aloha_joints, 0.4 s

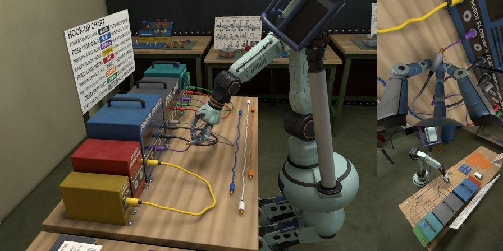R joints -31 -14 123 -25 32 104, 396 183 118, 48 14 -87, 50 -85 14, 8, tips 0 -26 145, 5 1 148, -5 1 147. Torso joints 82. Base. Camera 200 1225 719, 19 -87 -46, -98 -18 -5
[-0.545, -0.246, 2.151, -0.429, 0.566, 1.818, 0.06, 0.000, -0.026, 0.145, 0.005, 0.001, 0.148, -0.005, 0.001, 0.147, 0.082, 0.000, 0.000, 0.000]

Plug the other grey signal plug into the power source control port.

[-0.524, -0.155, 2.030, -0.605, 0.681, 2.188, 0.24, 0.000, 0.003, 0.131, -0.032, -0.019, 0.111, 0.031, -0.018, 0.111, 0.082, 0.000, 0.000, 0.000]
